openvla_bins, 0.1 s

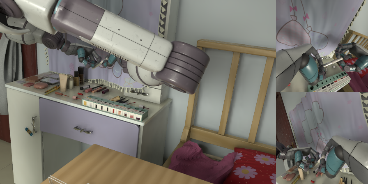R -159 -151 1366, -72 28 63, 34 -65 68, 0, tips 24 43 132, 27 70 135, 9 55 78. L -211 -125 1408, 57 80 -19, -57 22 -79, 0, tips 25 -44 134, 28 -69 136, 9 -56 78. Base. Camera 551, 8 -94 -33

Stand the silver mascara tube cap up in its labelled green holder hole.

128 128 128 119 132 134 1 128 128 128 128 128 128 128 128 128 128 128 128 128 128 128 0 128 128 128 128 128 128 128 128 128 128 128 128
